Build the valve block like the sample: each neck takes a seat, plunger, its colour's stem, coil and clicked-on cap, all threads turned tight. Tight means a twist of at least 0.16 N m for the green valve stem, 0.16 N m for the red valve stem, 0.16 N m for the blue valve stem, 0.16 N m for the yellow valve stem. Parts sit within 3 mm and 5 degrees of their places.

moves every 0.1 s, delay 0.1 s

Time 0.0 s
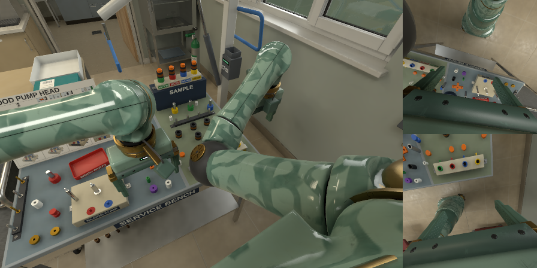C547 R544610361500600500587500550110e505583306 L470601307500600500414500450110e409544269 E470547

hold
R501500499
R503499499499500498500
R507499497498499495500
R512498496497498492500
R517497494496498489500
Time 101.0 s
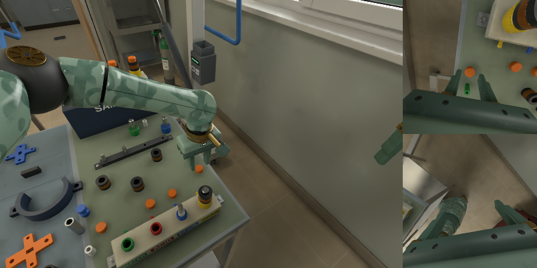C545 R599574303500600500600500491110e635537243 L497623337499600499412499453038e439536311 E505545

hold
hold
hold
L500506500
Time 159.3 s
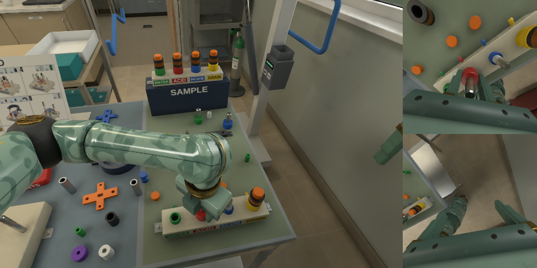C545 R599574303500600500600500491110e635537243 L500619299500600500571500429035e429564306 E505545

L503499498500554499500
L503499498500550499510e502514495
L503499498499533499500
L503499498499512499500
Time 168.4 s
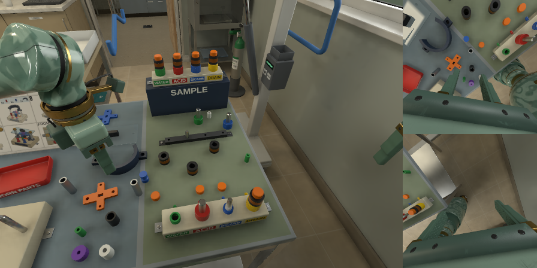C545 R599574303500600500600500491110e635537243 L445583311500600500570500429047e381539286 E505545

L448486512500488501500
L450486511500488500500
L457488510500487500500
L465490508500487501500
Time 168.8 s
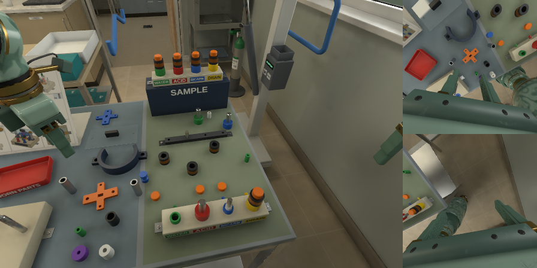C545 R599574303500600500600500491110e635537243 L424577316501600500582499443047e371537272 E505545

L476493505500488501500
L485495503500489501500
L492498502500493501500
hold
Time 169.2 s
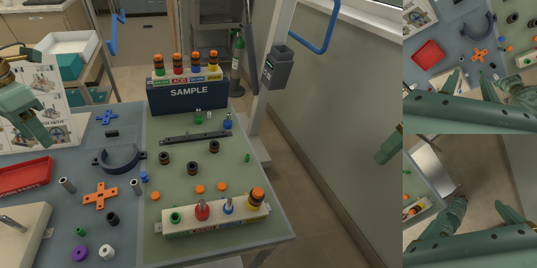C545 R599574303500600500600500491110e635537243 L415574318500600500590500457047e368536266 E505545

hold
hold
B500499504
B500496515
B501492530
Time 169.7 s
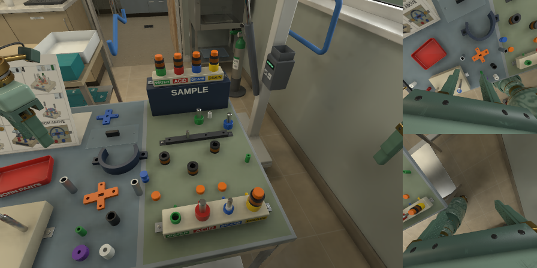C545 R599574303500600500600500491110e635537242 L414574318499600500591500458047e369536267 E505545

B501489546
B502486558
B502484566
B502482570
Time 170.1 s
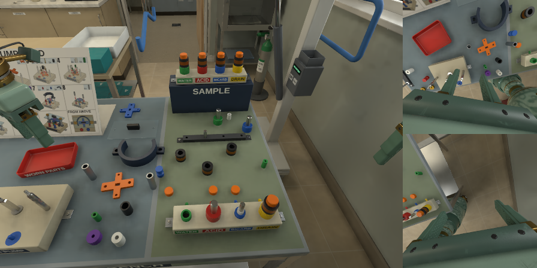C545 R599574303500600500600500492110e635537240 L414574318499600500591500458047e369536269 E505545

B502482570
B502483566
B501486558
B501489547
